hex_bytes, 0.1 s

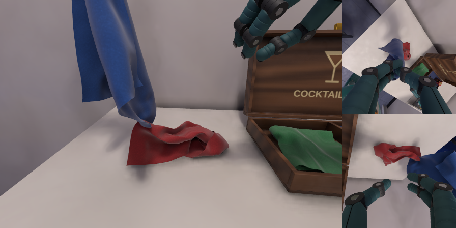R 119 -2 243, -51 75 42, -82 -26 -52, 30, tips 0 -24 145, 12 24 146, -12 24 146. L -108 -179 265, 18 95 25, 76 -30 57, 0, tips 0 -1 144, 12 -1 145, -12 -6 149. Base. Head 6 22. Camera 214, 0 37 93, 100 0 0

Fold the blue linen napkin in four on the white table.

7DE8148147AA7F977FBC9800800800800800800800800800800800800800800800FFF800800800800800800800800800800800800800800
